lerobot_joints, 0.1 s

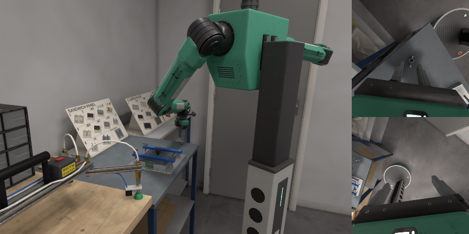R joints 110 111 -97 137 -86 104 -133, 285 -489 461, 0 0 -100, -35 -94 0, 110. L joints 42 3 -75 68 -139 81 -47, 519 -69 53, 0 0 -100, -94 35 0, 34. Torso joints 919. Base. Camera -576 971 550, 72 -65 -24, -66 -75 2
{"right_j1.pos": 110.1, "right_j2.pos": 111.2, "right_j3.pos": -96.7, "right_j4.pos": 137.0, "right_j5.pos": -85.9, "right_j6.pos": 103.6, "right_j7.pos": -132.9, "right_grip.pos": 100, "left_j1.pos": 41.7, "left_j2.pos": 2.9, "left_j3.pos": -75.4, "left_j4.pos": 68.4, "left_j5.pos": -138.5, "left_j6.pos": 81.1, "left_j7.pos": -47.4, "left_grip.pos": 31, "t1.pos": 919.5, "forward.pos": 0.0, "left.pos": 0.0, "turn_left.pos": 0.0}

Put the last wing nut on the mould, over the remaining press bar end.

{"right_j1.pos": 110.1, "right_j2.pos": 111.2, "right_j3.pos": -96.7, "right_j4.pos": 137.1, "right_j5.pos": -85.9, "right_j6.pos": 103.6, "right_j7.pos": -132.9, "right_grip.pos": 100, "left_j1.pos": 40.8, "left_j2.pos": 1.9, "left_j3.pos": -76.2, "left_j4.pos": 65.1, "left_j5.pos": -139.1, "left_j6.pos": 78.3, "left_j7.pos": -48.2, "left_grip.pos": 31, "t1.pos": 919.5, "forward.pos": 0.0, "left.pos": 0.1, "turn_left.pos": 0.0}
